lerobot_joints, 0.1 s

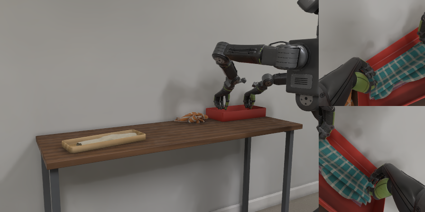R joints 66 35 -79 85 37 -56 53, 618 -144 61, 11 0 -99, 98 14 11, 13, tips 15 33 124, 21 61 126, 4 60 125, -12 61 122, -28 63 109. L joints 97 19 -124 82 57 -43 88, 611 72 73, 2 -8 -100, -100 0 -2, 13, tips 15 -33 125, 21 -61 125, 4 -61 126, -12 -62 122, -27 -64 109. Torso joints 405. Base. Camera -851 1285 376, 88 -45 -16, -46 -89 0
{"right_j1.pos": 65.6, "right_j2.pos": 34.6, "right_j3.pos": -78.5, "right_j4.pos": 85.3, "right_j5.pos": 36.6, "right_j6.pos": -55.7, "right_j7.pos": 52.8, "right_grip.pos": 13, "right_thumb_x.pos": 15.1, "right_thumb_y.pos": 32.9, "right_thumb_z.pos": 124.4, "right_index_x.pos": 21.0, "right_index_y.pos": 60.9, "right_index_z.pos": 125.5, "right_middle_x.pos": 3.8, "right_middle_y.pos": 60.3, "right_middle_z.pos": 124.9, "right_ring_x.pos": -12.4, "right_ring_y.pos": 61.4, "right_ring_z.pos": 121.9, "right_little_x.pos": -27.5, "right_little_y.pos": 63.1, "right_little_z.pos": 109.3, "left_j1.pos": 96.7, "left_j2.pos": 19.1, "left_j3.pos": -123.9, "left_j4.pos": 81.7, "left_j5.pos": 56.8, "left_j6.pos": -43.4, "left_j7.pos": 88.3, "left_grip.pos": 14, "left_thumb_x.pos": 15.3, "left_thumb_y.pos": -32.7, "left_thumb_z.pos": 124.6, "left_index_x.pos": 21.1, "left_index_y.pos": -60.8, "left_index_z.pos": 125.2, "left_middle_x.pos": 3.9, "left_middle_y.pos": -60.7, "left_middle_z.pos": 125.6, "left_ring_x.pos": -12.5, "left_ring_y.pos": -61.8, "left_ring_z.pos": 121.9, "left_little_x.pos": -27.3, "left_little_y.pos": -63.7, "left_little_z.pos": 109.5, "t1.pos": 405.1, "forward.pos": 0.0, "left.pos": 0.0, "turn_left.pos": 0.0}

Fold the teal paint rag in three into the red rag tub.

{"right_j1.pos": 65.1, "right_j2.pos": 34.6, "right_j3.pos": -78.4, "right_j4.pos": 85.7, "right_j5.pos": 35.6, "right_j6.pos": -55.4, "right_j7.pos": 53.6, "right_grip.pos": 14, "right_thumb_x.pos": 15.2, "right_thumb_y.pos": 32.6, "right_thumb_z.pos": 124.4, "right_index_x.pos": 21.1, "right_index_y.pos": 61.1, "right_index_z.pos": 125.6, "right_middle_x.pos": 3.8, "right_middle_y.pos": 60.5, "right_middle_z.pos": 125.0, "right_ring_x.pos": -12.4, "right_ring_y.pos": 61.9, "right_ring_z.pos": 122.0, "right_little_x.pos": -27.6, "right_little_y.pos": 63.0, "right_little_z.pos": 109.3, "left_j1.pos": 96.5, "left_j2.pos": 19.0, "left_j3.pos": -124.2, "left_j4.pos": 82.6, "left_j5.pos": 53.3, "left_j6.pos": -43.4, "left_j7.pos": 89.3, "left_grip.pos": 13, "left_thumb_x.pos": 15.4, "left_thumb_y.pos": -32.8, "left_thumb_z.pos": 124.7, "left_index_x.pos": 21.1, "left_index_y.pos": -61.1, "left_index_z.pos": 124.8, "left_middle_x.pos": 3.9, "left_middle_y.pos": -60.3, "left_middle_z.pos": 125.1, "left_ring_x.pos": -12.5, "left_ring_y.pos": -62.3, "left_ring_z.pos": 121.9, "left_little_x.pos": -27.4, "left_little_y.pos": -63.6, "left_little_z.pos": 109.5, "t1.pos": 405.1, "forward.pos": -0.1, "left.pos": 0.0, "turn_left.pos": 0.0}
